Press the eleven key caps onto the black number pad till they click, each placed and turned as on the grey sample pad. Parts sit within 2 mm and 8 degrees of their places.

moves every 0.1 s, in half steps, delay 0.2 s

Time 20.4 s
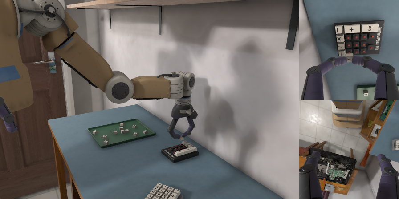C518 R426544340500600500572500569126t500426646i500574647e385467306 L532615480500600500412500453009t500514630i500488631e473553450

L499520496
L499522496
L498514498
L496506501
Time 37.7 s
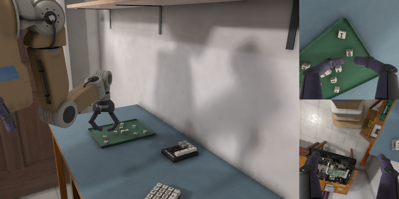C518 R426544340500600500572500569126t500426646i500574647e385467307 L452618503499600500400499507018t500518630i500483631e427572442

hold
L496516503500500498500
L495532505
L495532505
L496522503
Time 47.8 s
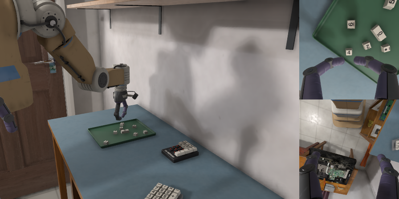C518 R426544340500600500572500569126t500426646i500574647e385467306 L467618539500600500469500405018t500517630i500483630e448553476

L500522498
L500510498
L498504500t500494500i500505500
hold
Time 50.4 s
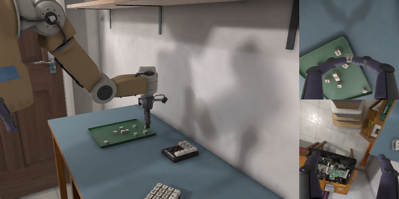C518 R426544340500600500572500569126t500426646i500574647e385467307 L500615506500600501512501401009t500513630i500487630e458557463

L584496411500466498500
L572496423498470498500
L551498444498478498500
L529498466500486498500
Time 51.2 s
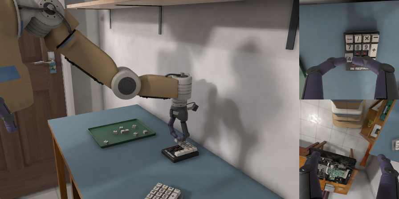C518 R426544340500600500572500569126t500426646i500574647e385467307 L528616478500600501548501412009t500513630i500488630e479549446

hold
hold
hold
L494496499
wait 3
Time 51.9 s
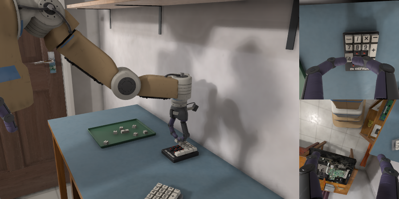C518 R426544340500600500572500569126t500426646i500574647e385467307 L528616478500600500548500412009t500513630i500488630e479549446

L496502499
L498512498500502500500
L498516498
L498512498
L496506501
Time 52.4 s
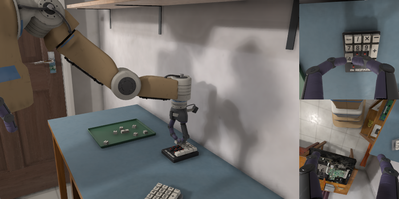C518 R426544340500600500572500569126t500426646i500574647e385467307 L528618478500600500547500412009t500513630i500488630e479549445

L496502501t500494496i500508496
Lt500498499i500503499
Lt500501500i500499500
Lt500504500i500497500
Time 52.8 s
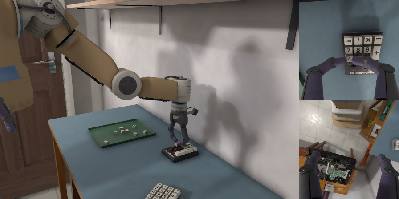C518 R426544340500600500572500569126t500426646i500574647e385467307 L528620478500600500547500412009t500513630i500488630e479549445

Li500496500
Li500496500
hold
hold
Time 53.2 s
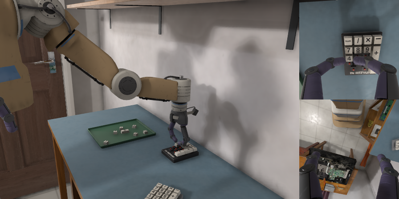C518 R426544340500600500572500569126t500426646i500574647e385467307 L528620478500600500547500412015t500517630i500485631e479549444

Lt500498500i500501500
L496492499t500496499i500504499
L495488497t500494500i500505500
L495488497i500505500
Li500504501
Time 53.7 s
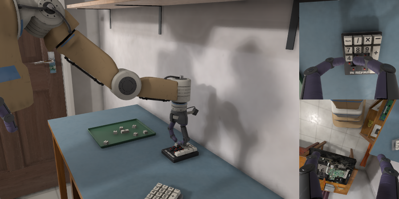C518 R426544340500600500572500569126t500426646i500574647e385467307 L528619478500600500547500412013t500515630i500485630e479549444

Lt500497500i500505500
Lt500497500i500505500
Lt500496500i500505500
Lt500496500i500504500
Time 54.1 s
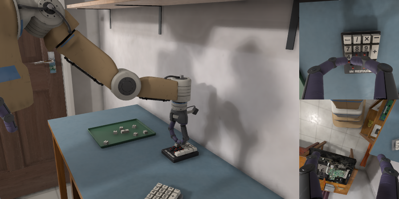C518 R426544340500600500572500569126t500426646i500574647e385467307 L528619477500600500547500412003t500510630i500491631e479549445

L496502499t500498500i500501500
L496510499t500498498i500505497
L496514499i500504497
L496512499t500498498i500506497
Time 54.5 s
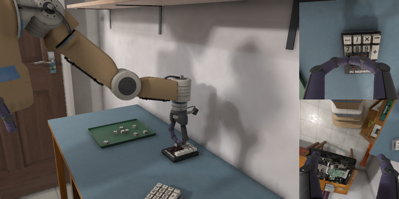C518 R426544340500600500572500569126t500426646i500574647e385467307 L528620477500600500547500412000t500507631i500493631e479549444

L496510499t500495498i500509496
L496508499t500494497i500511495
hold
hold
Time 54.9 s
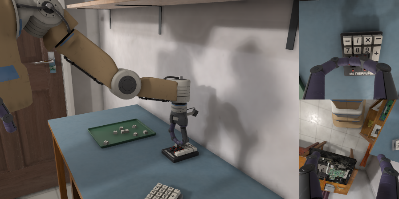C518 R426544340500600500572500569126t500426646i500574647e385467307 L528621477500600501547500412000t500507628i500495629e479549444

L494490501t500494498
L492474501t500497499i500505498
L485466508498496500500t500505501i500495500
L472470516498492500500t500510501i500488501e481512525
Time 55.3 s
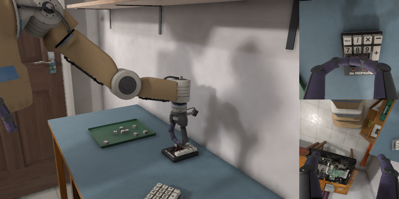C518 R426544340500600500572500569126t500426646i500574647e385467307 L528620478500600500547500412000t500507629i500496629e479549444

L448476536500484500500t500510501e458526542
L427482553500476500500e433536556
L407488568500470500500t500502500e414538563
L396492575498466500500e411534553
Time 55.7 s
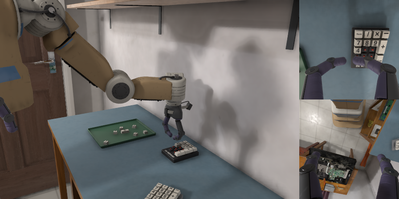C518 R426544340500600500572500569126t500426646i500574647e385467306 L521615483500600501554500416014t500516630i500486630e474552450

L388496581498464502500i500499500e416526546
L392498580500464502500e432514536
L400502575500466502500e447510522
L416506562500470500500e465506511
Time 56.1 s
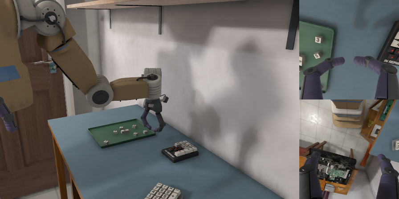C518 R426544340500600500572500569126t500426646i500574647e385467307 L501614498500600500572500431017t500517630i500483630e455560461

L439512543500480500500
L460514528502488502500
L482508513502494502500
hold
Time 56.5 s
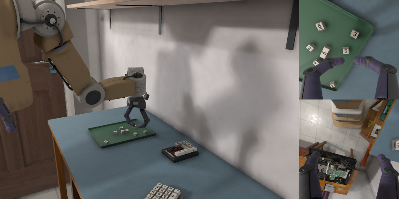C518 R426544340500600500572500569126t500426646i500574647e385467307 L486617509501600499584499445018t500517630i500483630e446561464

L496498501500500500500
hold
L498496498
hold
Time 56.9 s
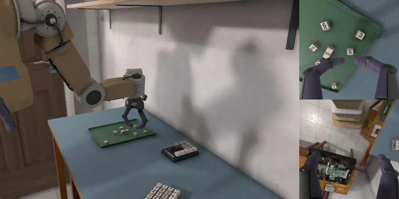C518 R426544340500600500572500569126t500426646i500574647e385467307 L484618511500600500585500447018t500517630i500483630e446562464

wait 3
L498496500
L500496502
hold
L498498500
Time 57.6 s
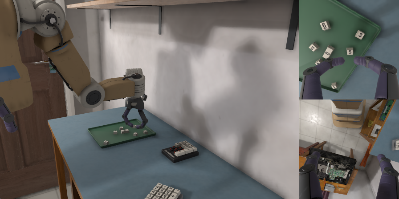C518 R426544340500600500572500569126t500426646i500574647e385467307 L484618510500600500585500447018t500517630i500483630e446562464

hold
hold
L500516498
L501534496500498500500
L503534495
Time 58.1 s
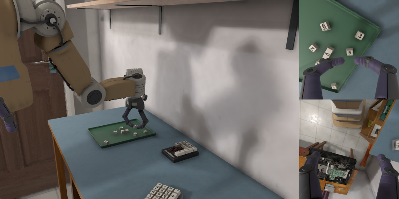C518 R426544340500600500572500569126t500426646i500574647e385467307 L484618511500600500585500447018t500517630i500483630e447561464

L500522498
L498512498
Lt500495500i500505500
hold
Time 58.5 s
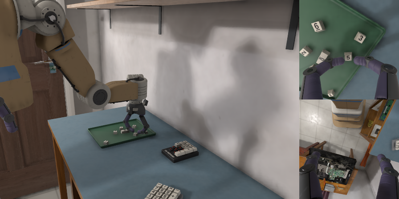C518 R426544340500600500572500569126t500426646i500574647e385467307 L485624510500600499585500448018t500517630i500483630e452562460

Li500505500
Lt500497500i500505500
Lt500500499i500503498
Lt500499498i500505497
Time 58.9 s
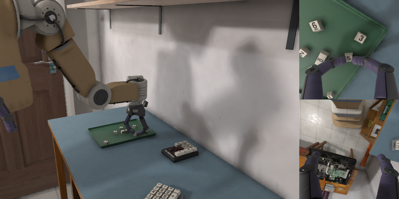C518 R426544340500600500572500569126t500426646i500574647e385467307 L485625510500600500585500447010t500513630i500487631e452562459

hold
Lt500496498i500506497
Lt500495498
Li500507497
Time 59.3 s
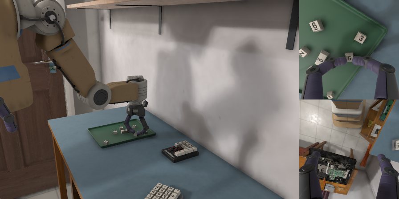C518 R426544340500600500572500569126t500426646i500574647e385467307 L485625510500600500585500447009t500514630i500488630e452562459

L496498501t500494497i500508496
Li500509496
Li500510495
L498494498t500493496
L507474493500504500500t500492496i500511494
L522452481500508500500
L547446459500516500500
L568456440500524500500
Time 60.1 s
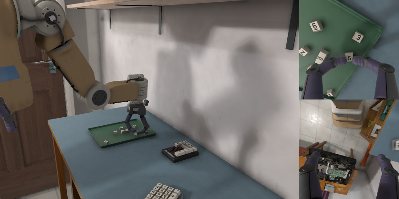C518 R426544340500600500572500569126t500426646i500574647e385467307 L487622509500600500584500446009t500514630i500488631e451562460

L588472423498530498500
L603482413498534498500
L608490408498536498500
L603494413500536498500
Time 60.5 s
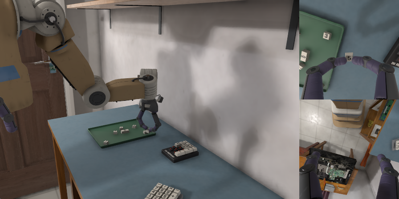C518 R426544340500600500572500569126t500426646i500574647e385467307 L502615496500600500573501432009t500513630i500488631e452561461

L595496418500534498500
L581496430500528498500
L557498449498520498500
L538498468499514496500
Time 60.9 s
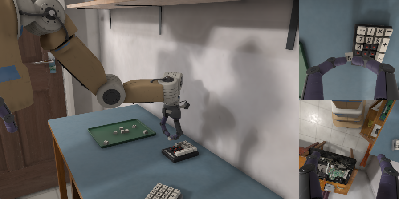C518 R426544340500600500572500569126t500426646i500574647e385467307 L523615479499600501555501416009t500513630i500488631e467557452

L516498486
L503498493500502498500
hold
L496496501
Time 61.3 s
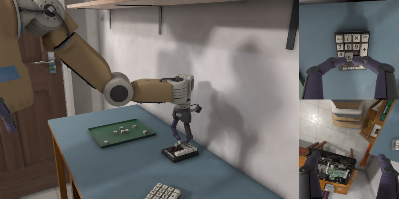C518 R426544340500600500572500569126t500426646i500574647e385467307 L530615473500600500548500412009t500513630i500488631e473554446

hold
hold
hold
L494496501
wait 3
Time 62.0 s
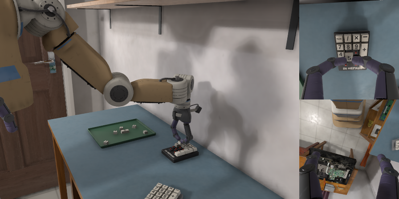C518 R426544340500600500572500569126t500426646i500574647e385467307 L530616473500600500548500412009t500513630i500488631e473554446

L496504501
L494514501
L494518499
L496514499
L498508500
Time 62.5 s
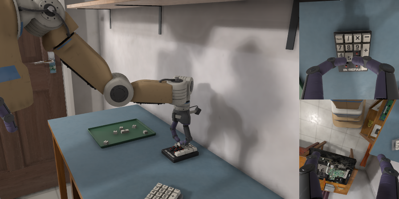C518 R426544340500600500572500569126t500426646i500574647e385467307 L530618473500600500548500412009t500513630i500488631e473554445

Lt500494496i500509496
L496498501t500498499i500503499
Lt500501500i500499500
Lt500504500i500497500
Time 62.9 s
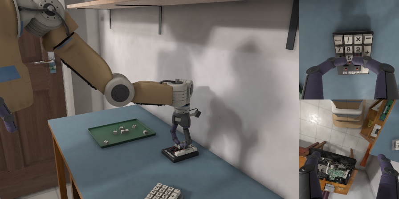C518 R426544340500600500572500569126t500426646i500574647e385467307 L530620473500600500548500412009t500513630i500488631e474554444

Lt500505500i500495500
Li500496500
Li500497500
Li500498500
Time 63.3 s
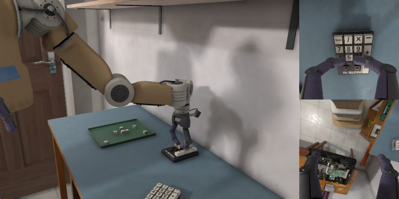C518 R426544340500600500572500569126t500426646i500574647e385467307 L530620473500600500548500412016t500518630i500485631e474554444

Lt500497500i500501500
L500490498t500495498i500504498
L500486498t500493497i500508497
Lt500493496i500510495
L498492500i500508496
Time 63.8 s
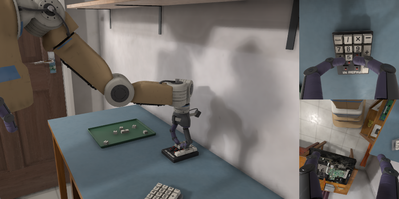C518 R426544340500600500572500569126t500426646i500574647e385467307 L530620473500600500548500412013t500515629i500485630e474554444

Lt500499503i500502503
Lt500500503i500500504
Lt500499503i500500504
Lt500496501i500503502
Lt500496500i500504500
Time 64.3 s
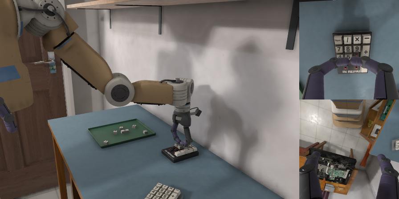C518 R426544340500600500572500569126t500426646i500574647e385467307 L530619473500600500548500412001t500510630i500492630e474554444

L496498499t500499499i500502499
L496502499t500498498i500504497
L496508499
L496512501
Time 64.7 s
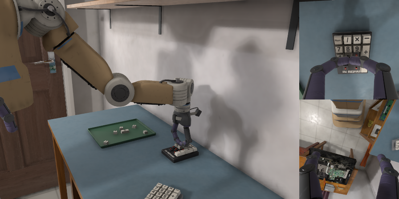C518 R426544340500600500572500569126t500426646i500574647e385467307 L530619473500600500548500412000t500508630i500494631e474554444

L496514501
Lt500496499i500507498
Lt500493497i500510495
Li500511495
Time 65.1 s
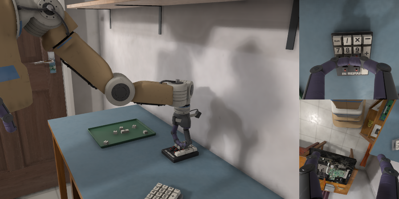C518 R425544340500600500572500569126t500426646i500574647e385467307 L530621473500600500548500412000t500507628i500494629e475553444

L496508501
L496504501t500494498i500510496
L496490501t500497499i500506498
L494476503t500503501i500497501
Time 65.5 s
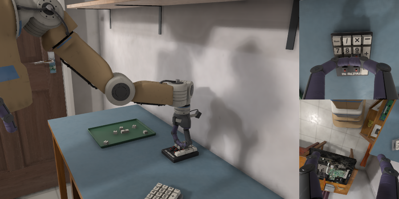C518 R426544340500600500572500569126t500426646i500574647e385467307 L530621473500600500548500412000t500507628i500495628e475553443

L486468512500506500500t500510502i500489501
L473470526500512500500t500510502i500488501
L454476549500520500500t500507501
L438482573500528500500
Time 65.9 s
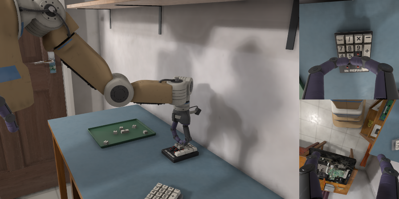C518 R426544340500600500572500569126t500426646i500574647e385467307 L529617475500600500545500411006t500513630i500490630e473554445

L420488594498538500500
L410494608498544500500
L405496613500546502500
L407496610502546502500
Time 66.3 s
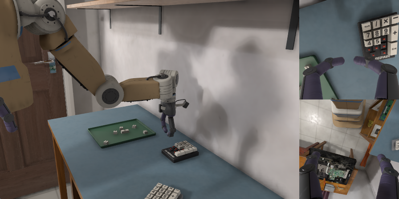C518 R426544340500600500572500569126t500426646i500574647e385467307 L516614491501600499525499403018t500517630i500483630e464558454

L405498613502546500500
L407500610500544500500
L415504601500542502500
L428508587502536502500
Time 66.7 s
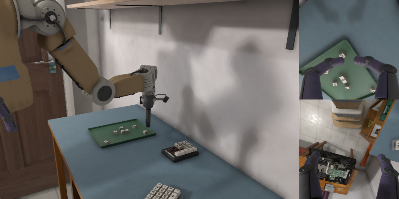C518 R426544340500600500572500569126t500426646i500574647e385467306 L497615514501600499492500400018t500517630i500483630e455559462

L448514560502526500500
L467514539502516500500
L484510516502508500500
L495502505
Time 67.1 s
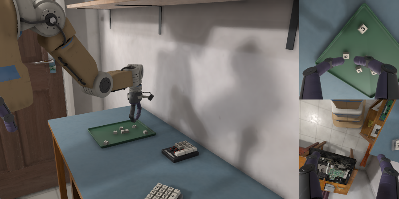C518 R426544340500600500572500569126t500426646i500574647e385467306 L484617530500600499470499405018t500517630i500483630e452555470

hold
hold
hold
hold
L498498500
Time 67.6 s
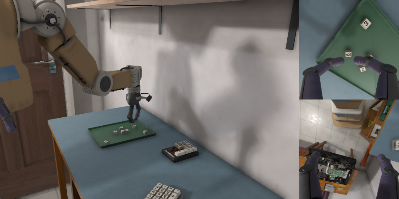C518 R426544340500600500572500569126t500426646i500574647e385467306 L483618531500600500468500405018t500517630i500483630e452555471

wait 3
L494512501
L492528501
L494530501
L496520501
